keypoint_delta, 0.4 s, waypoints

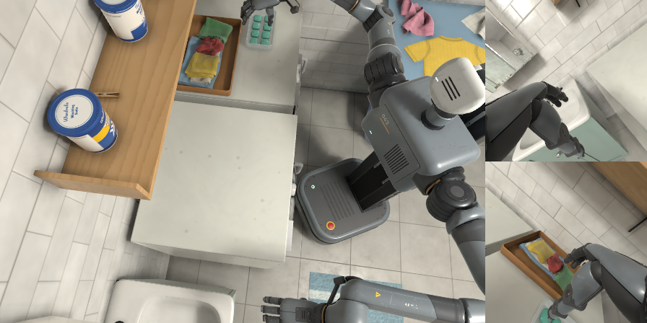R 55 1031 944, -16 99 1, -99 -16 2, 86, tips 17 -5 124, 28 98 125, 6 98 125, -17 98 121. L 116 1028 -70, -19 98 0, 98 19 -5, 86, tips 17 5 124, 28 -98 125, 6 -99 125, -17 -98 121. Base. Camera 2095, 0 94 33, 100 0 0

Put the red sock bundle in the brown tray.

R528500498491506504475488494t500493499i500506499m500507500r500508500 L500500500509502499490499500t500507499i500493499m500493500r500492500 B500500500
